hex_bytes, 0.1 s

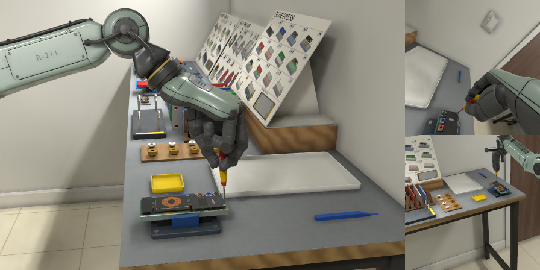R 32 293 663, 13 99 -1, 97 -12 -21, 1, tips 21 45 148, 31 67 151, 8 63 149, -13 51 69. Base. Camera 425, 0 35 94, 100 0 0

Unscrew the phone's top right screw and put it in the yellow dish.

7F97FE8008088316C1FFF800800800800800800800800800800800800800800800
